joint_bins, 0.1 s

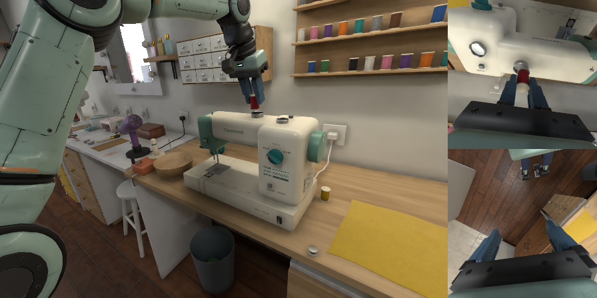R joints -35 0 -3 74 -22 109 24, 270 -170 452, 0 0 -100, 0 100 0, 94. L joints 53 10 22 65 -18 67 6, 345 568 324, 27 23 -93, -65 76 0, 26. Torso joints 288. Camera 183 -5 422, 10 92 -39, 99 -14 -9

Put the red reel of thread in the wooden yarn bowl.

128 128 128 128 128 128 128 255 136 128 124 121 136 133 120 3 128
